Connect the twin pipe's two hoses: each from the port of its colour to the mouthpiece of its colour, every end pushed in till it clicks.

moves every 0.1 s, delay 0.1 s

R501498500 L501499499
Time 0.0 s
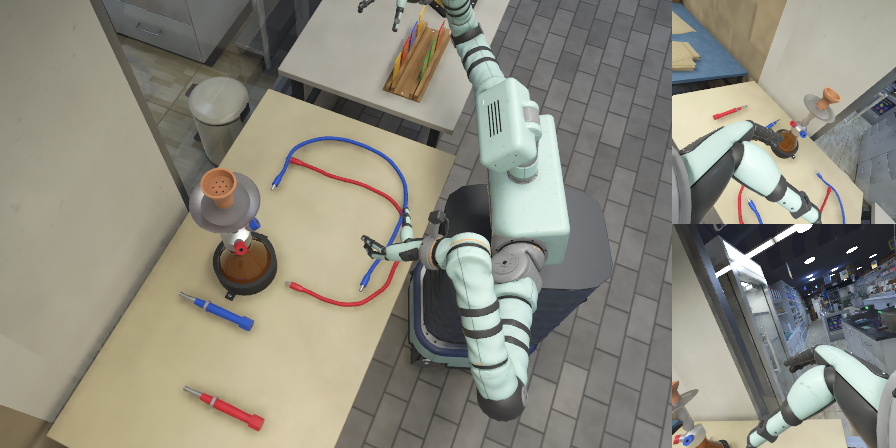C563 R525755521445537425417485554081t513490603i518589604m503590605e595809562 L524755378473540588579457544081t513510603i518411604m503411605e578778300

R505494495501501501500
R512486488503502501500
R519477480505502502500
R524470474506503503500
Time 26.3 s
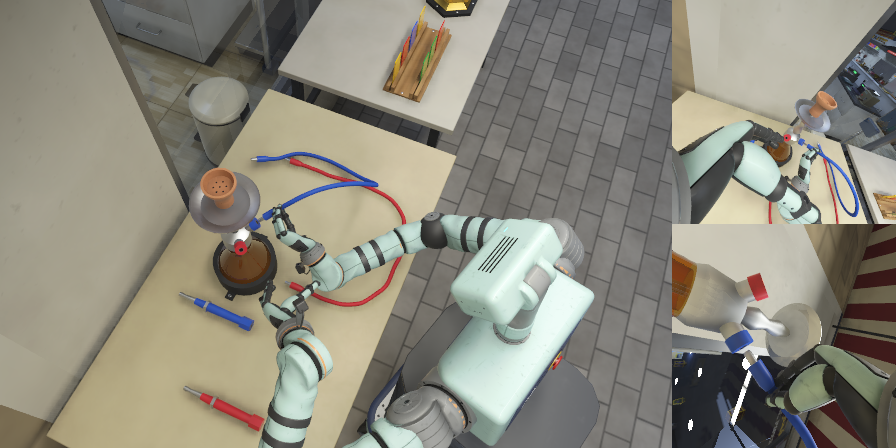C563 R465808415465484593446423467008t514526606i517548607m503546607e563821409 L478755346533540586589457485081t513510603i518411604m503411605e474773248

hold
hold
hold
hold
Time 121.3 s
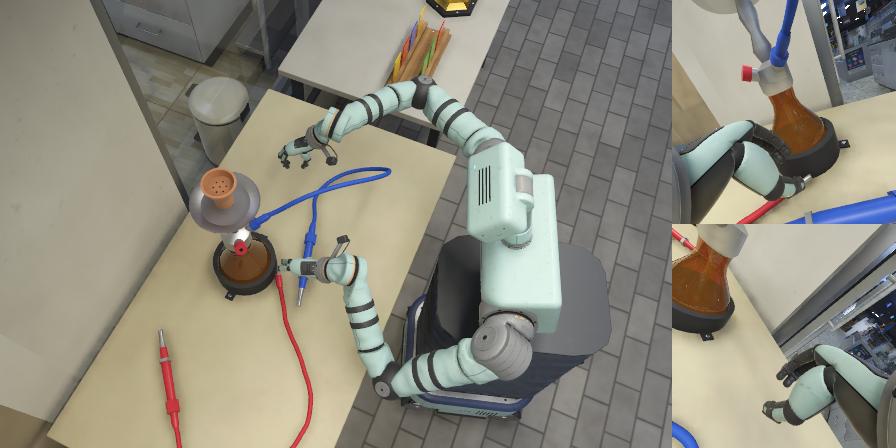C563 R471832468487599497401487503030t513518604i518561605m503561605e560807509 L470850396472590534596525514030t512482604i518440605m504439605e532852324

R503454499498496515500 L488501486487496490500e488486513
R504454497497497515500 L489506488488496489500e489487512
R504454494497498514500 L489509489488496488500
R504455493497499512500 L489511490489496488500
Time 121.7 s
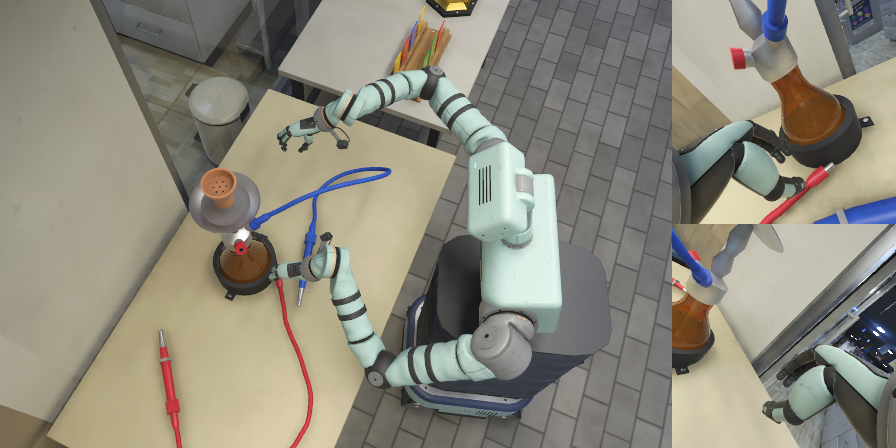C563 R471812467466594493406465499030t513518604i518561605m503561605e565803512 L465853390487598515598511516030t512482604i518439605m504439605e528847330

R504457493497499509500 L491512492490496490500
R504466493498499505500 L493511493492497492500
R503475494 L495508495494498494500
R502486496500500501500 L498503497
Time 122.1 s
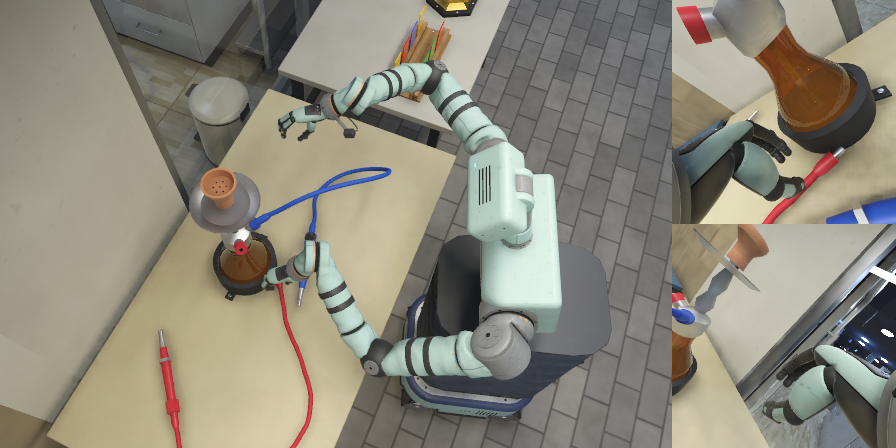C563 R472797464458590490410457499030t513518604i518561605m503561605e564798512 L461858387500600502598500520030t512482604i518439605m504439605e526844335

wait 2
L502498499500500500500
hold
L501499499
L501501499
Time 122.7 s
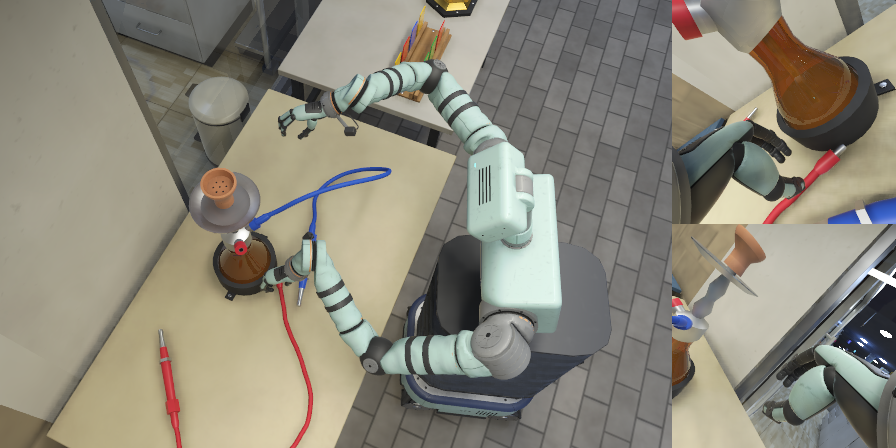C563 R472796464457590490410457499030t513518604i518561605m503561605e564798512 L461859387500600501598500520030t512482604i518439605m504439605e526844336

L501513500499501500500
L501525500499502500500
L501528499
L501525499
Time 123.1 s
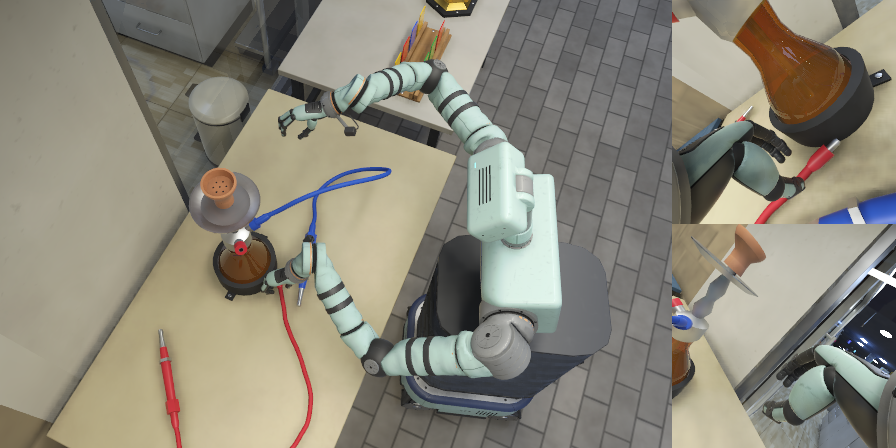C563 R472796464457590490410457499030t513518604i518561605m503561605e564798512 L461867387500600500598500519030t512482604i518439605m504439605e527846334

L502514500500500500500
hold
hold
L501501499t500498500i500502500m500503500
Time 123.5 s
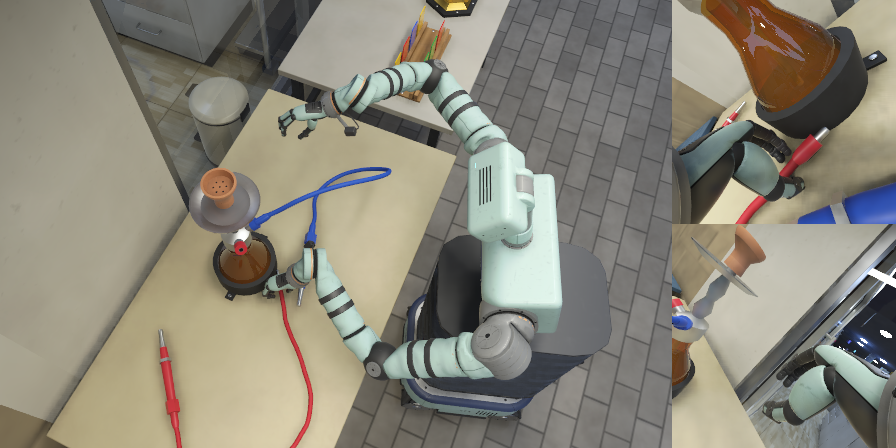C563 R472796464457590490410457499030t513518604i518561605m503561605e564798512 L461872387500600500598500519030t512482604i518439605m504439605e528847333

Lt500496500i500504500m500505500
hold
Lt500495500i500504500m500505500
Li500504500m500505500
Lt500495500i500504500m500505500
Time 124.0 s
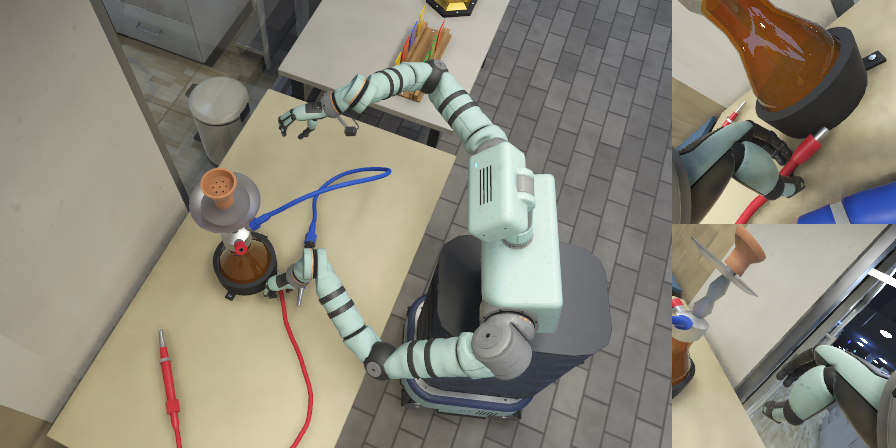C563 R472796464457590490410457499030t513518604i518561605m503561605e564798512 L462872387500600500598500519024t512481605i518443605m504445605e528847333

Lt500494500i500504500m500505500
Li500505500m500505500
Lt501493499i500505500m500505500
Lt501492499i500505500m500505500
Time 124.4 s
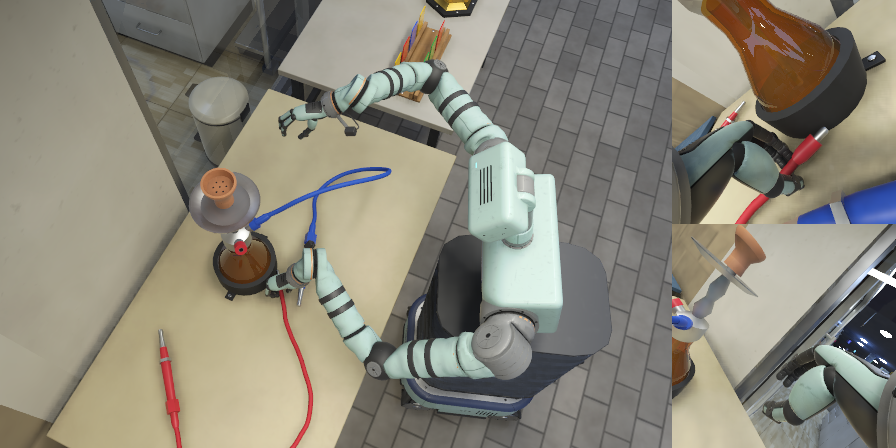C563 R472796464457590490410457499030t513518604i518561605m503561605e564798512 L462872387501600500598499518018t512480605i518448605m504451605e528847333

Lt501491499i500505500m500505500
Li500505500m500505500
Lt500492500i500505500m500506500
Lt500491499i500506499m500506499
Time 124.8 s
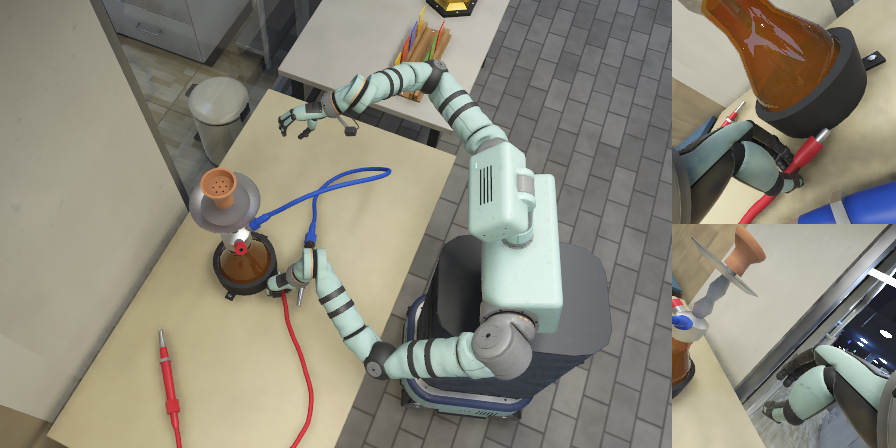C563 R472796464457590490410457499030t513518604i518561605m503561605e564798512 L461871387501600500598499518011t512478605i518454606m504455606e528847333

Lt500495499i500506499m500502499
Li500507498
Lt501484496i499507497m500505497
Lt504465486i498518491m501512494
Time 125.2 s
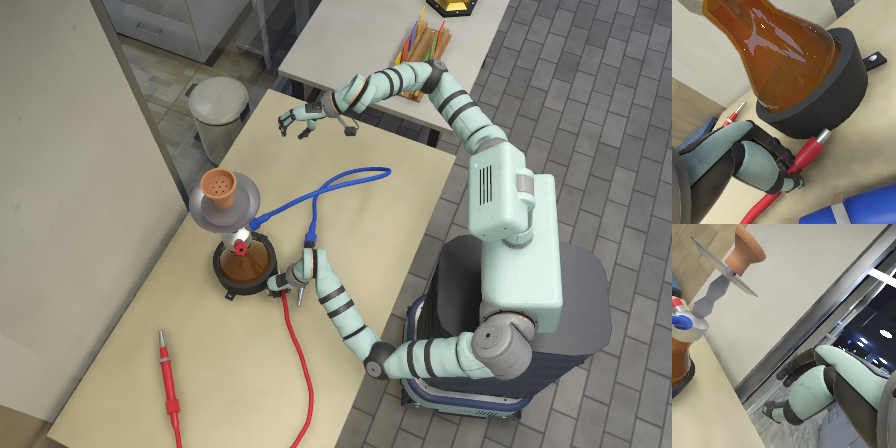C563 R472796464457590490410457499030t513518604i518561605m503561605e564798512 L461871387500600500598500519010t512479606i519457606m503456606e528847333

Lt507451471i496527482m501517489
Lt509448465i497531478m502519488
hold
hold
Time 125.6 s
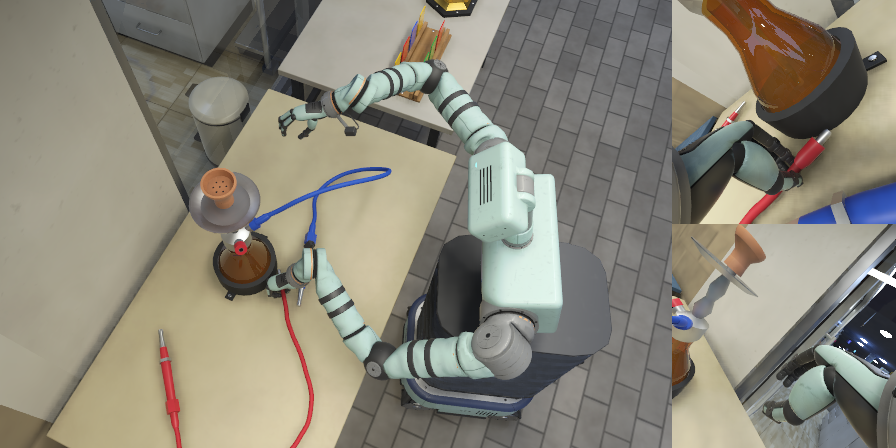C563 R472796464457590490410457499030t513518604i518561605m503561605e564798512 L461871387500600500598500519007t512476605i518456606m503456606e528847333

Li497532478
Lm502520488
hold
L501501499i497533478e498498497
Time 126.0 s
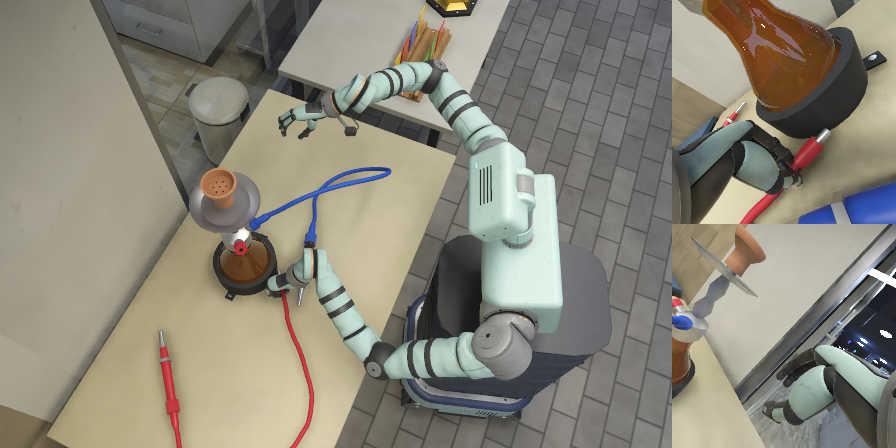C563 R472796464457590490410457499030t513518604i518561605m503561605e564798512 L461871387500600500598500518007t512476605i518456606m503456606e528847333

L503496498502499504500t509449465e500500493
L505488497504499508500
L507480496506498512500t509448465i497534477m502521487
L508475496507497515500
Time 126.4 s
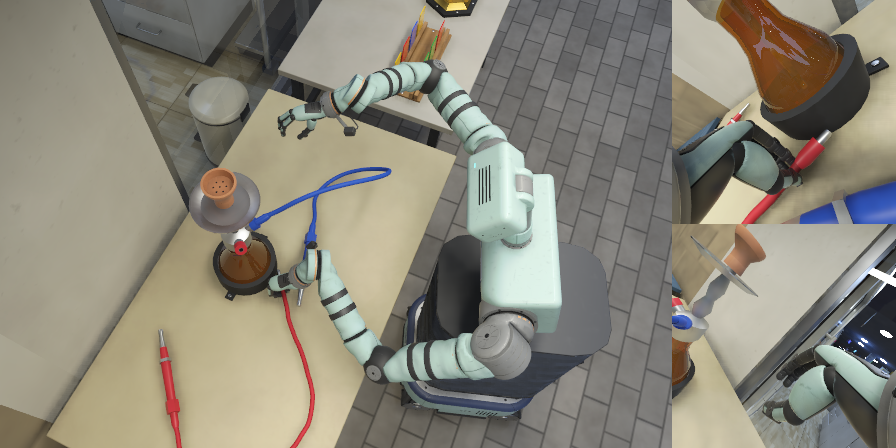C563 R472796464457590490410457499030t513518604i518561605m503561605e564798512 L462868387492600504598507520007t512476605i517456606m503456606e529849329

L508474497506497517500i496534477
L507476498505497517500
L506477499505496517500
L506478499505496517500e502502491
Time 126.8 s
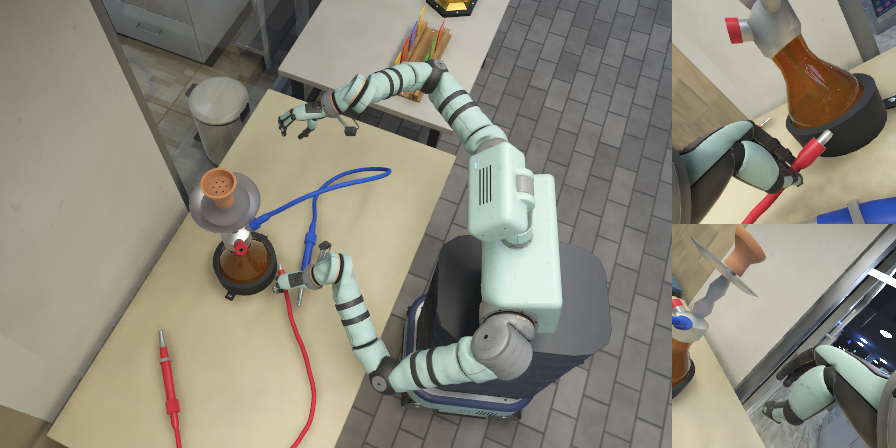C563 R472796464457590490410457499030t513518604i518561605m503561605e564798512 L464858386466593512592530526007t512476605i518456606m504456607e532852324

L506478499505496518500
L505478499505495518500
L505477499505494517500
L505477500505494516500
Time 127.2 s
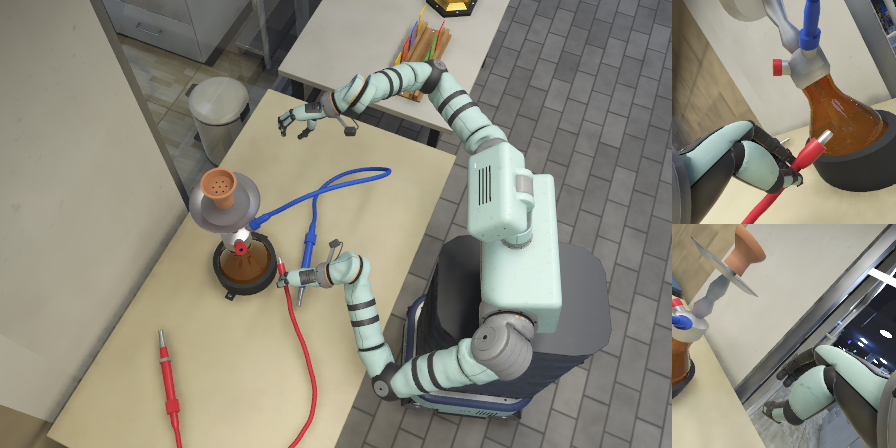C563 R472796464457590490410457499030t513518604i518561605m503561605e564798512 L466848386441580515579551535007t512476605i518456606m504456607e534854322

L505476501505494516500e498499503
L505475501506494517500e497498504
R501498499 L505472501507493516500m502522486e498498508
L505469501507493516500
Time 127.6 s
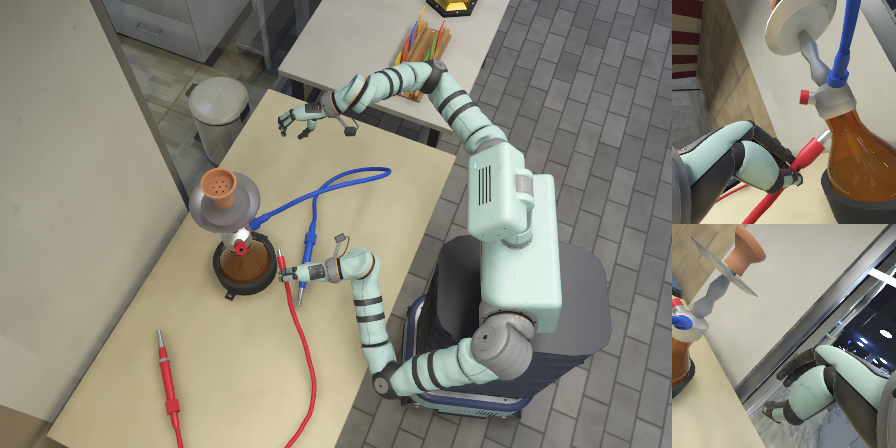C563 R472796464457590490410457499030t513518604i518561605m503561605e564798512 L467836387422561515560565547007t513476605i518456606m504456607e533854325

L506467502507493516500
L506465503507492515500
L505461503507492515500e492491519
L505457503506492515500e489486519
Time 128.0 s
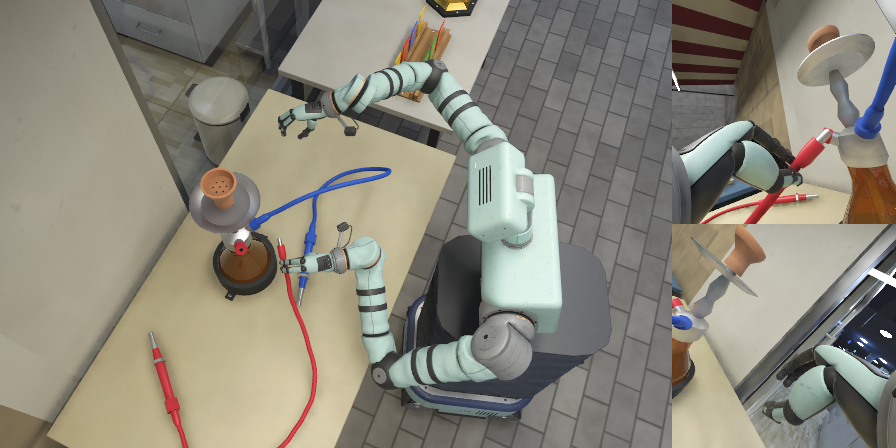C563 R472796464457590490410457499030t513518604i518561605m503561605e564798512 L469821388409540511538570560007t512476605i518456606m503456607e531851332

L505453504504492514500e488483520
L505449504500493512500e485478519
L505448505496496509500e483474514
L505447504493497508500t509448464e481470508
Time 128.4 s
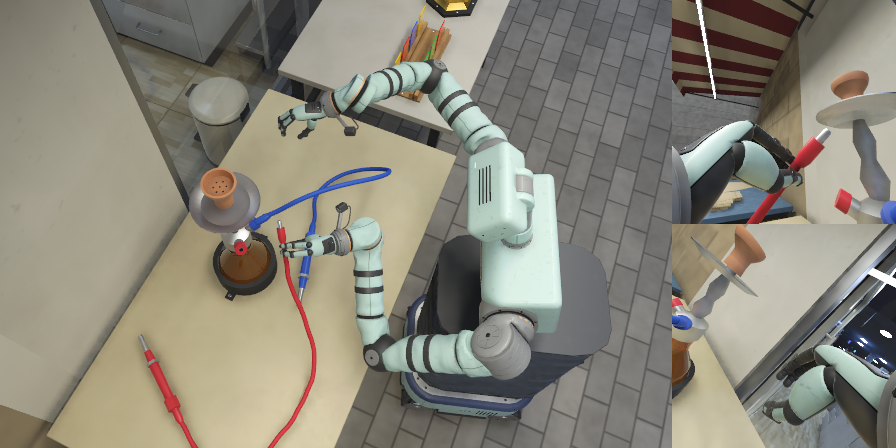C563 R472796464457590490410457499030t513518604i518561605m503561605e564798512 L470799390402521501517574565007t512476605i518455606m503456607e525842340

L505447504490499506500e480466502
L505447504487501504500i496535476e480463498
L505446505485503502500e482461496
L505446505485503500500e483459496
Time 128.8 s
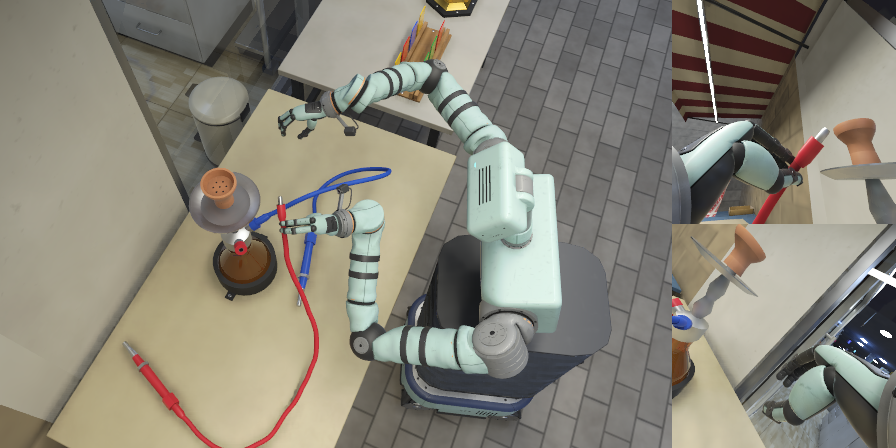C563 R472796464457590490410457499030t513518604i518561605m503561605e564798512 L472776392401514498511585552007t512476605i518455606m503457607e517826341

L505446505485503500500e486457496
L504447506485503500500e489455496
L503447507484503499500e492453498
L502452508484502497500e495456499
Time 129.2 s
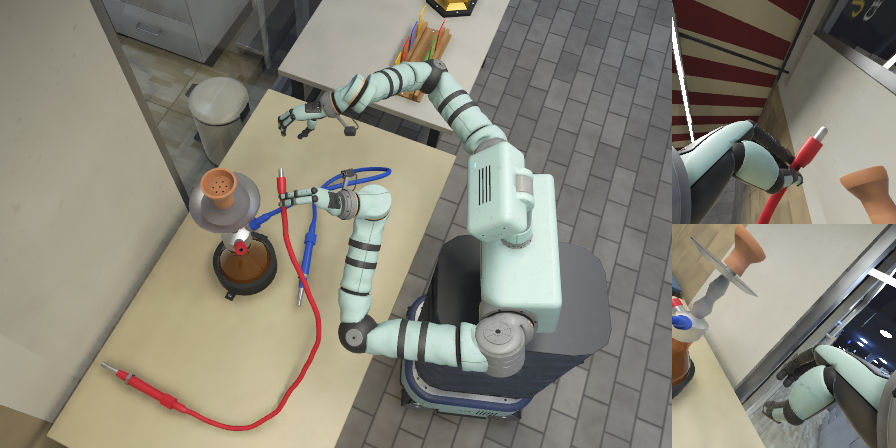C563 R472796464457590490410457499030t513518604i518561605m503561605e564797512 L473752396401514498513594530007t513476605i518455606m503457607e512806341

L496477508484502495500
L489504504484502493500
L486522494485501490500
L487532486486500488500e498512479
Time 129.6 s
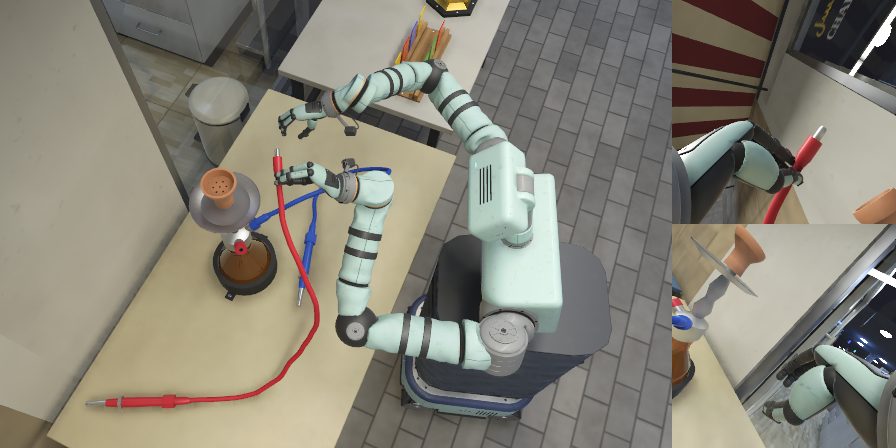C563 R472796464457590490410457499030t513518604i518561605m503561605e564798512 L470747398403522496522597506007t513476605i518455606m503458607e511800337

L489534483487499487500t508447464e499513480
L490533483488498486500e500513484
L490533483488497486500e501514486
L490535481488496487500e502515485
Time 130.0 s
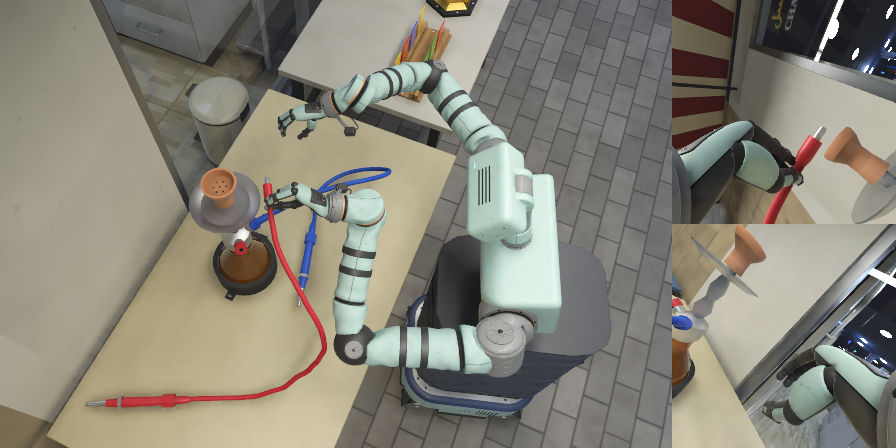C563 R472796464457590490410457499030t513518604i518561605m503561605e564798512 L464763391409540487541590489007t513476605i518455606m503458607e511806329

L488539479487495490500e503515481
L487542478486494492500e503515478
L487544478485494494500e504515479
L486543480485494496500e505514481
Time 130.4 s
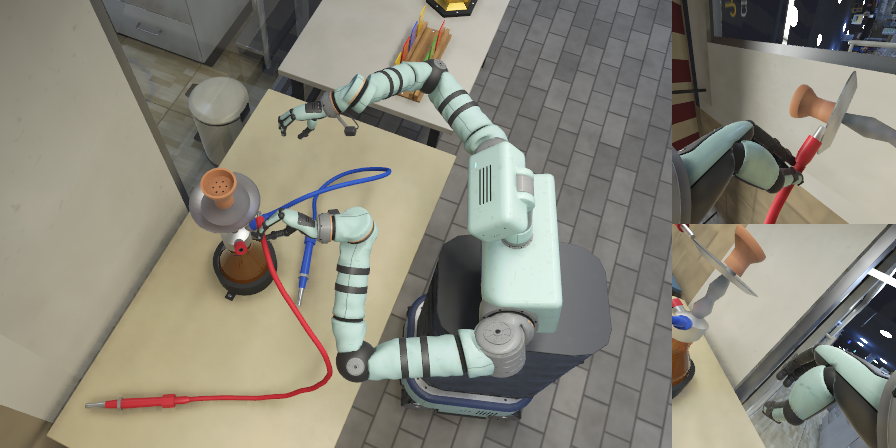C563 R472796464457590490410457499030t513518604i518561605m503561605e564798512 L459782382417548471555580475007t514476605i518455606m503458607e512813320

L487537485488494498500e504510487
L489531490490494498500e502507493
L490526495492495498500e501505499
L490521500493496499500
